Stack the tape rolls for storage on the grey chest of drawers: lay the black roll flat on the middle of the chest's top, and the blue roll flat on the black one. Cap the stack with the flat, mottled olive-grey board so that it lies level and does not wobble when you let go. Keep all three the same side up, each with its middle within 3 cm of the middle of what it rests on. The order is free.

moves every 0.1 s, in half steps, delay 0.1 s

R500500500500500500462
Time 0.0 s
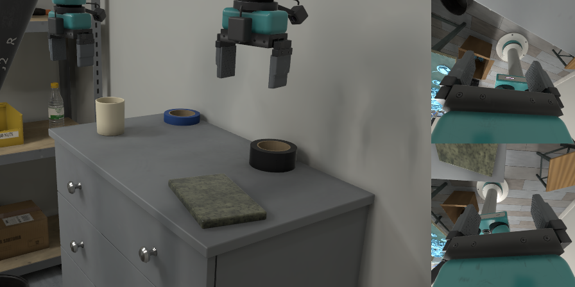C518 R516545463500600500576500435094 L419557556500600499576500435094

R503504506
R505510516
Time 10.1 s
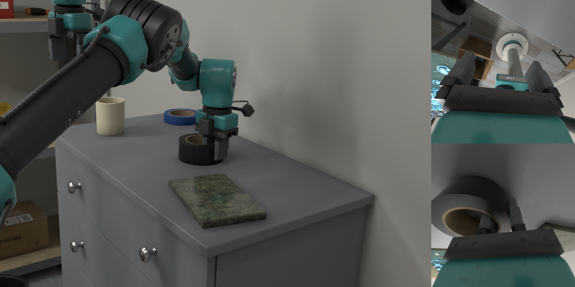C518 R505610555500600500576500435024 L419557556500600499576500435094

hold
R500494500
R500486500
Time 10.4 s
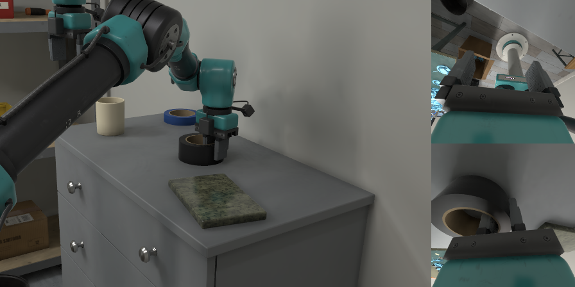C518 R505610555500600500576500435023 L419557556500600499576500435094

R500472500
R500464500
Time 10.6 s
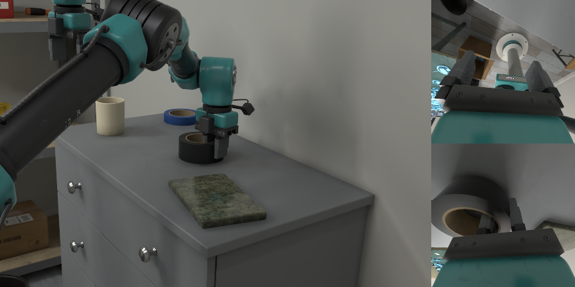C518 R505609555500600499576499435023 L419557556500600499576500435094

R499468502
R499480502
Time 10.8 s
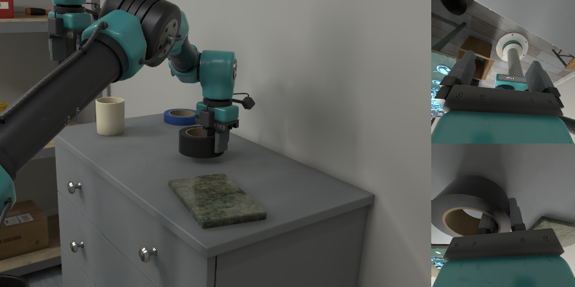C518 R505605555500600500576500435023 L419557556500600499576500435094

R500490500
hold
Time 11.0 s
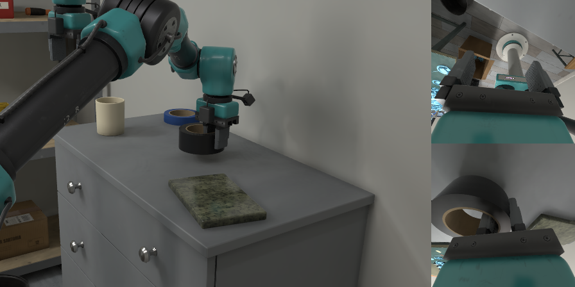C518 R505603555500600499576499435023 L419557556500600499576500435094

R500498500
hold
R497498501
R489500503
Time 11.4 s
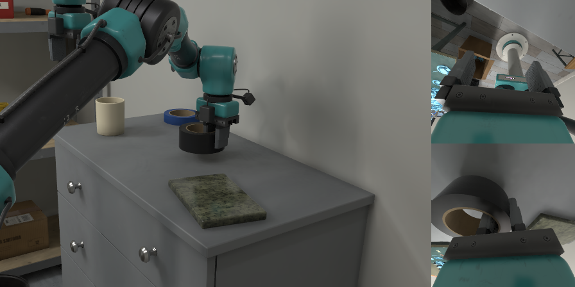C518 R505603555500600499576499435023 L419557556500600499576500435094

R479502505
R468512505502500501500
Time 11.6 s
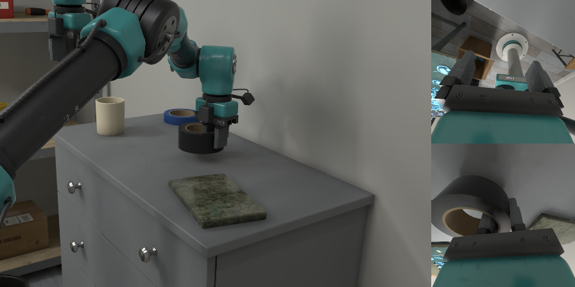C518 R504603555500600499576499435023 L419557556499600499576500435094

R462522507
R472526505502498501500
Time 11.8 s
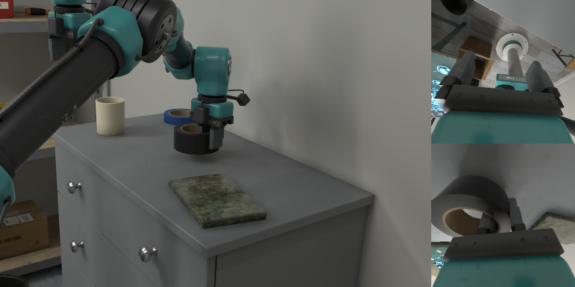C518 R501604556500600500576500435023 L419557556499600499576500435094

R487524502
R496518500
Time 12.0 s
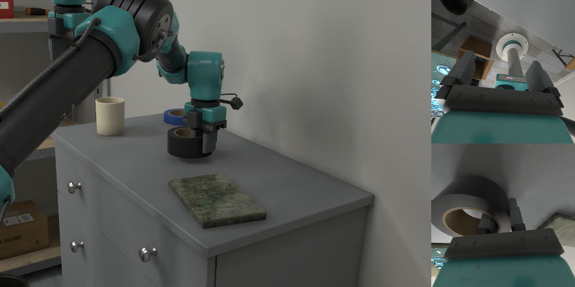C518 R497607557500600500576500435023 L419557556499600499576500435094

R497516501
R500508500
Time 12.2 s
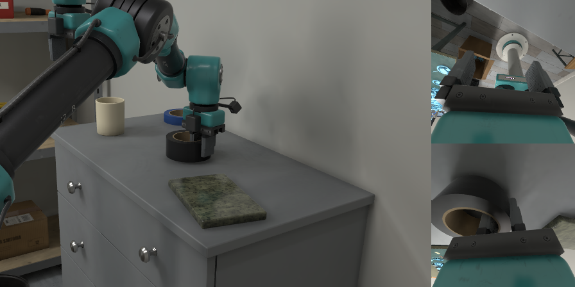C518 R497609557500600500576500435023 L419557556499600499576500435094

R503502499500500500527
hold
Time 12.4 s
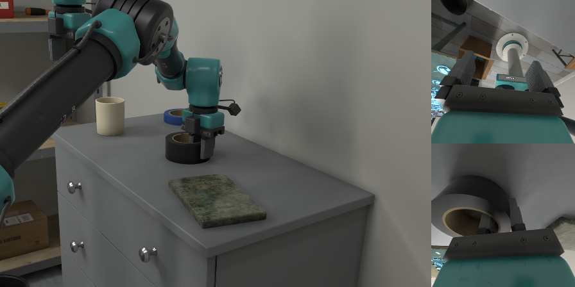C518 R497610557500600500576500435023 L419557556500600499576500435094

R500502500
hold
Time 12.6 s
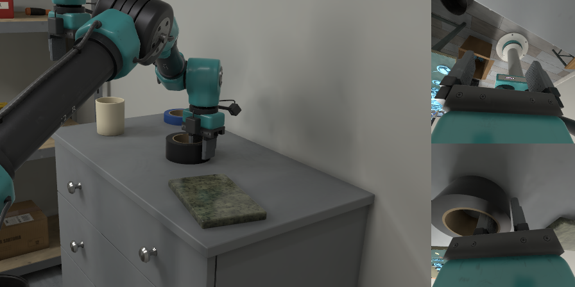C518 R497611557500600500576500435034 L419557556500600499576500435094

hold
hold
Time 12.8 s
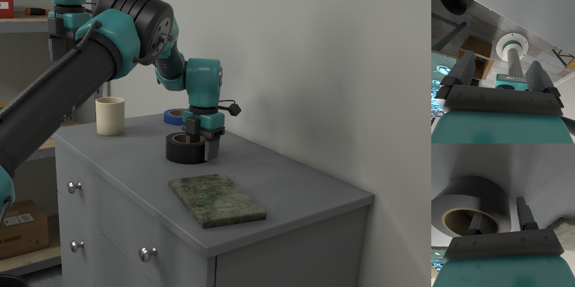C518 R497611557500600500576500435050 L419557556500600499576500435094

hold
hold
R500486500 L508504507
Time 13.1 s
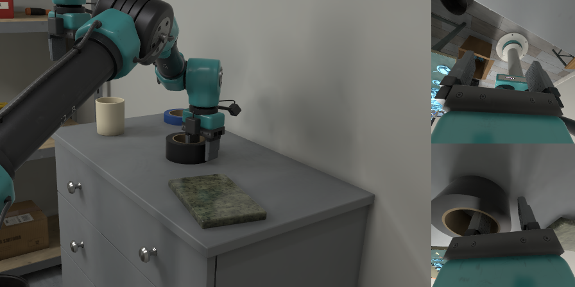C518 R497611557500600500576500435050 L419557556500600499576500435094

R500470500 L518510517502500496500
R500442500500502500500 L534520530506500494500
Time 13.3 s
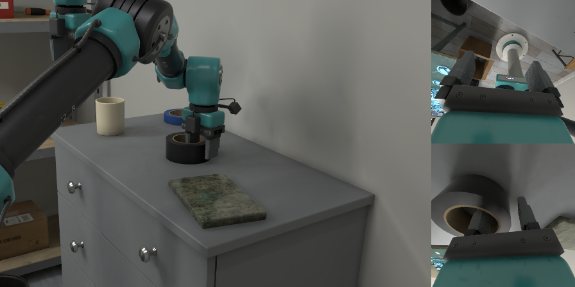C518 R497608557500600501576500435050 L420558557500600499576500435094

R499418497502504501500 L547526544509500491500
R502404483504508502500 L561534556510500490500
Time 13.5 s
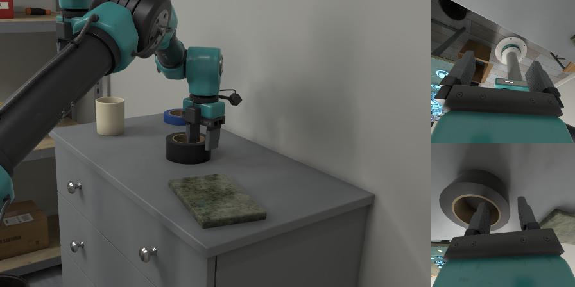C518 R497601557500600501576500435050 L424560561502600502576499435094

R504406463504512505460 L569538562512502486500
R507424438506514506460 L572540564512502486500
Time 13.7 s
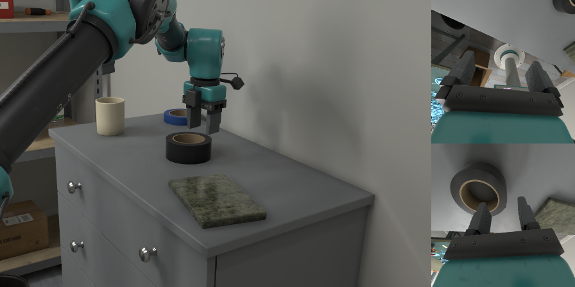C518 R497591554499600502573502432050 L431564567507600506576499435094

R507446415506514506460 L572538564512500486500
R509474400504514505462 L574540565513500484500
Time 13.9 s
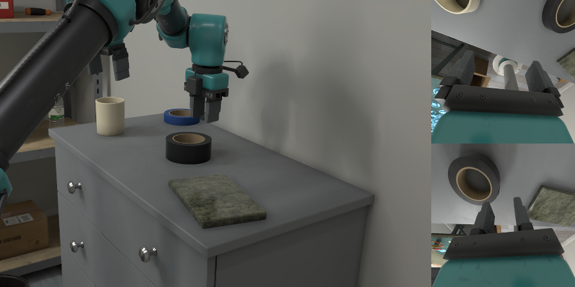C518 R498583546497600505570506428033 L439568574512599510575498434094

R509494396504514505500 L573540567513502484500
R509504396504514505500 L573538567513502484500
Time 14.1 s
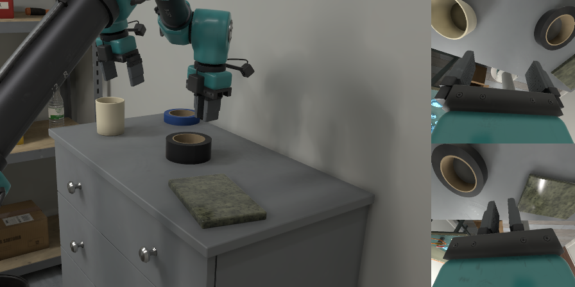C518 R499581535496600507566508425015 L447572582517597515575497434094

R511506392506514506500 L573538567515500485500
R510508394506514506500 L571538566515500485500
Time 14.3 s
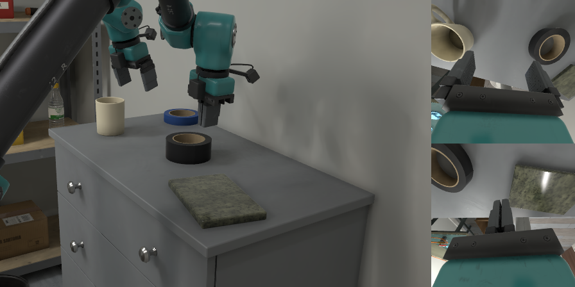C518 R500582523495599510561511422000 L455577589523596519574496433094

R512508390506514506500 L575540568513500484500
R511508397504512505500 L573538567513500484500
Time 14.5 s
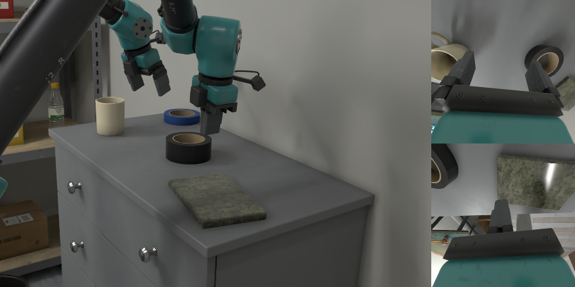C518 R501583511494599513557514419000 L463581596527593523574495433094

R514510394504514505500 L572538569515500485500
R518518396504514505500 L566538572515502485500
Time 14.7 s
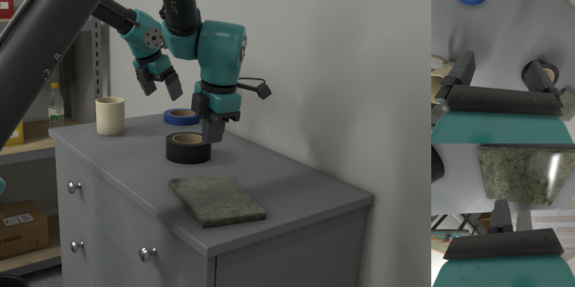C518 R502584500493599515552517416000 L471585603533590528574494433094

R523524399504514505500 L562538575513502484500
R531534405504514505500 L554538581512500486500
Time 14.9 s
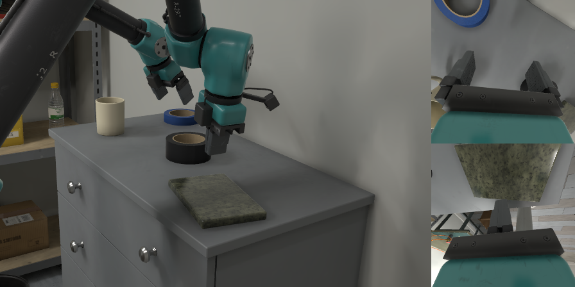C518 R504586489492598518547519414000 L478589611537587532573494432094

R539544412507514504500 L547536585512500486500
R544550428505512503500 L536532581512500486500
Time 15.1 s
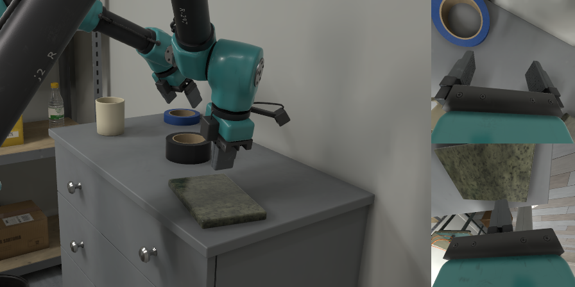C518 R508590478491598520542522412000 L483594620542584535572493431094

R544548444503510504500 L523526571511500488500
R533538464503506504500 L513518552508500493500
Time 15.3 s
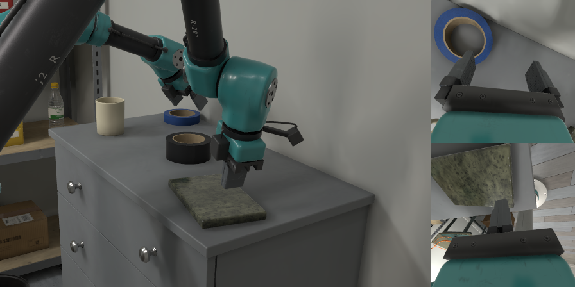C518 R513596471491597523538524411000 L487597629546580538572492431094

R521526477502504501500 L507510533505500496500
R509510491 L500504516
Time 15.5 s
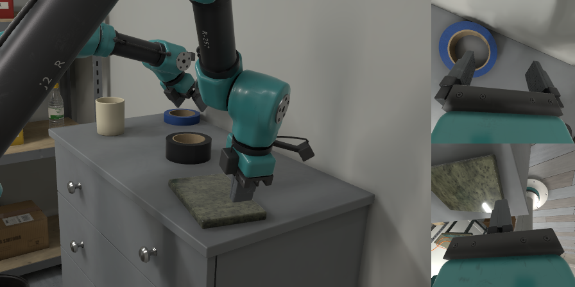C518 R516599467490597524536526410000 L488599633547578540572492431094

hold
R500500500
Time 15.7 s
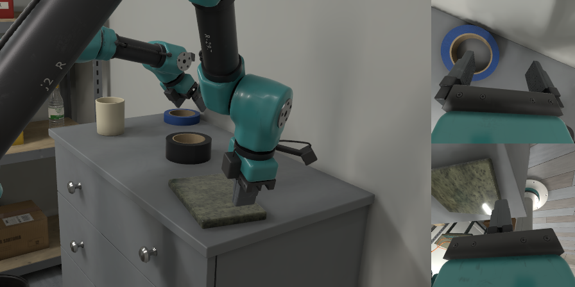C518 R517600467491597524536526410000 L488599635548578540572492431094

hold
hold
L497508501
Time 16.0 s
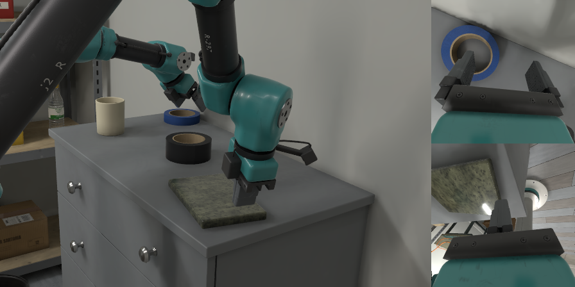C518 R517600467491597524536526410000 L488599635548578541572492431094

L496518500
L496526500
